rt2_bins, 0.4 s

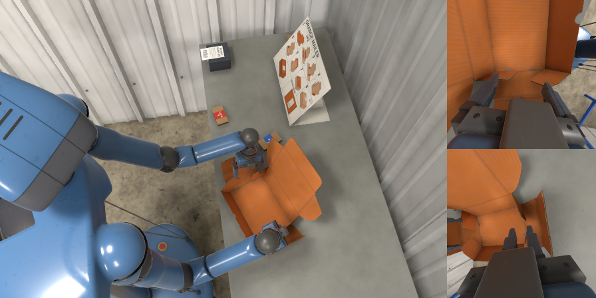R 541 -241 942, 42 23 -88, -2 -96 -26, 24. L 571 53 884, -13 -15 -98, -97 23 9, 93. Base. Camera 237 -561 2404, 17 44 -88, 88 -47 -6

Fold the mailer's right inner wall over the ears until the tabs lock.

0 128 124 129 130 126 129 191 128 128 128 128 128 128 0 128 128 128
